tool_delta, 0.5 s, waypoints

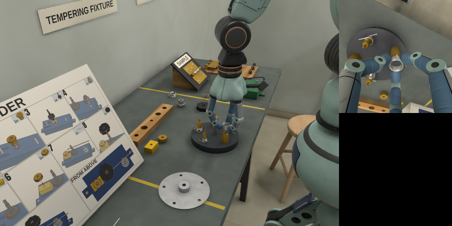R 143 426 684, 0 100 0, -52 0 -85, 19, tips 0 -16 146, 16 9 146, -15 9 146. Base. Camera 1357, -2 49 87, 100 4 0

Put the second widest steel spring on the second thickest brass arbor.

R499499518500500499485t500508496i490494495m510494495
